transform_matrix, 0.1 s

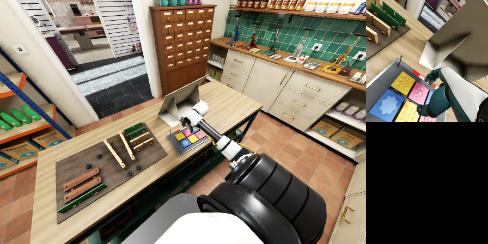R 447 -429 72, -13 2 -99, 98 -11 -13, 62, tips 15 8 124, 24 85 125, 6 86 126, -10 41 64, -22 39 58. Base. Head -40 46. Camera 54 -57 693, 53 -45 -72, -64 -77 0
matrix: 0.117 0.984 -0.132 0.447 0.993 -0.115 0.022 -0.429 0.006 -0.134 -0.991 0.072; gripper: 0.062; thumb: 0.015 0.008 0.124; index: 0.024 0.085 0.125; middle: 0.006 0.086 0.126; ring: -0.010 0.041 0.064; little: -0.022 0.039 0.058
base: 0.000 0.000 0.000
head: -0.698 0.799

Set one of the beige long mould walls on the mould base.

matrix: 0.108 0.985 -0.134 0.448 0.994 -0.106 0.023 -0.428 0.009 -0.136 -0.991 0.106; thumb: 0.015 0.008 0.125; ring: -0.010 0.040 0.065; little: -0.021 0.039 0.059
